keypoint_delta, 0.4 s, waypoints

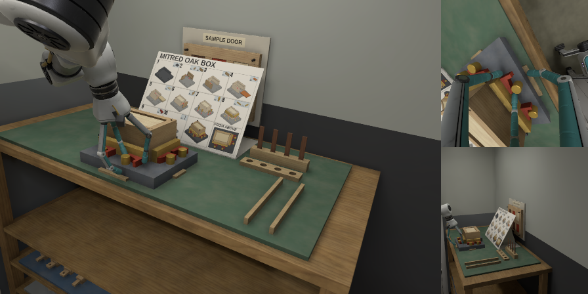R -210 400 817, 17 95 26, -98 17 2, 64, tips 0 -38 199, 34 20 199, -33 19 200. Base. Camera 456, 3 39 92, 100 -8 0

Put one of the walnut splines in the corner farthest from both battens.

R497500498498502506488500501t500500500i500500500m499500500 B500500500
